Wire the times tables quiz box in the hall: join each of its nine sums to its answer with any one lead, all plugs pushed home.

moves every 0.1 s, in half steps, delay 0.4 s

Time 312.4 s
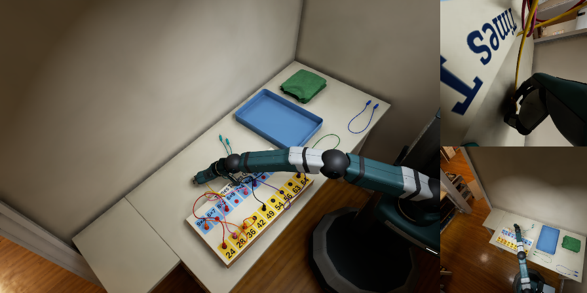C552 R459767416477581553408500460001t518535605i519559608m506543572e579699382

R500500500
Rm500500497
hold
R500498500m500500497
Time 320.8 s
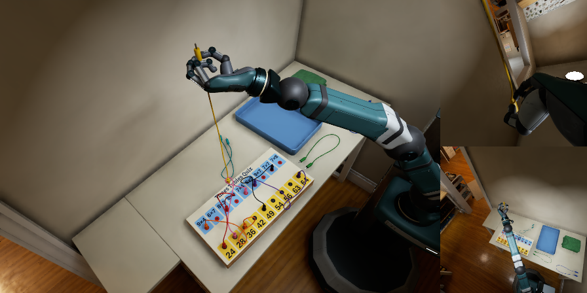C552 R479587386439450562428502431002t518535606i519558607m506545563e609652366

R548524458500494500500t501510496i501489493
R546526458500492498500t501512495i502487492
R546524460500492498500t502514494i503486491
R544524462500492500500t502515492i504484489
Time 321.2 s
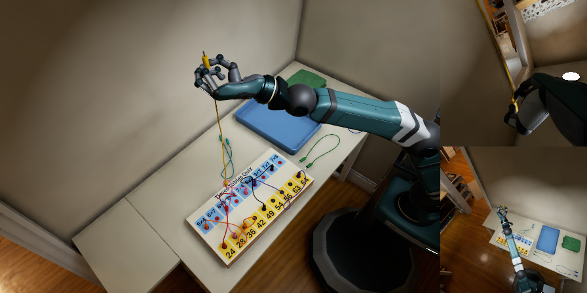C552 R484590381438450560430501429002t518535606i519558607m506545563e620646364

R542524464500494500500t502516492
R540522466500494498500
R538520470500494498500
R527516477498496500500
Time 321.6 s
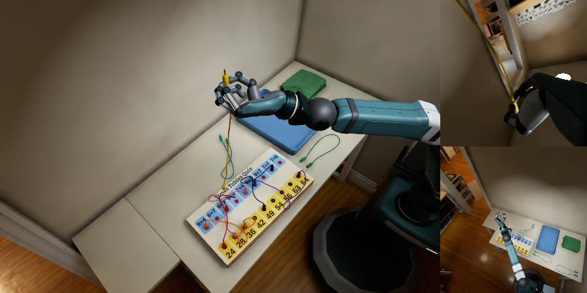C552 R495596372435450557434502425001t518536606i519558607m506545563e635640362

R515510485498496500500
Rt501514493i504485490
R502500498t500509496i502488493m500500499
Rt500505498i502492495
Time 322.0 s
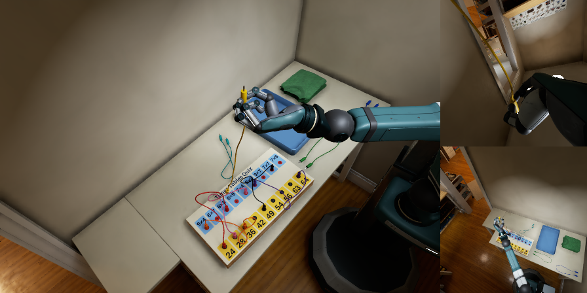C552 R503601364432450553437502422001t519536606i518558607m506545563e646638361

hold
hold
hold
hold
